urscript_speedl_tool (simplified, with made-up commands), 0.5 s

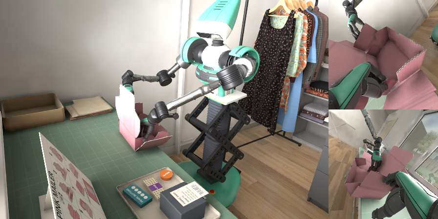R -181 557 1362, 10 91 -41, 6 -42 -91, 84, tips 15 -3 125, 21 95 126, 4 97 125, -13 97 122, -27 95 107. L -85 628 1090, -25 96 -15, 49 -1 -87, 0, tips 15 -41 124, 21 -53 126, 2 -50 124, -12 -48 122, -28 -49 109. Base. Camera 1440, 1 39 92, 100 -3 0

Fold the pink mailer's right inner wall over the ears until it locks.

right: speedl(in_tool([0.007, 0.000, 0.001, -0.04, 0.00, 0.09]), a=5)
right: rq_move(28)
right: set_thumb([0.000, 0.000, 0.000])
right: set_index([0.001, 0.004, -0.001])
right: set_middle([0.000, 0.000, 0.000])
right: set_ring([0.000, 0.000, 0.000])
right: set_little([0.000, 0.000, 0.000])
left: speedl(in_tool([0.007, -0.001, 0.006, 0.00, 0.01, 0.01]), a=5)
left: rq_move(255)
left: set_thumb([0.000, 0.000, 0.000])
left: set_index([0.000, 0.000, 0.000])
left: set_middle([0.000, 0.000, 0.000])
left: set_ring([0.000, 0.000, 0.000])
left: set_little([0.000, 0.000, 0.000])
set_base([0.000, 0.000, 0.000])
